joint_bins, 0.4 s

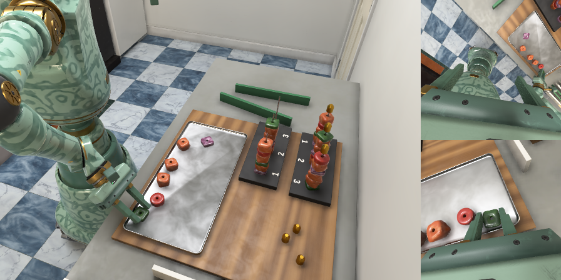R joints 1 101 -71 133 -4 -73 -15, 243 -506 853, 57 -40 -72, -59 -81 -1, 34. L joints 132 1 -87 88 164 -115 127, 342 -67 1237, 0 0 -100, 0 -100 0, 110. Torso joints 346. Base. Camera 340 -984 1539, 12 71 -69, 98 -17 0

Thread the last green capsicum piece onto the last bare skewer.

140 137 151 149 168 124 99 76 128 128 128 128 128 128 128 255 128 128 128 128
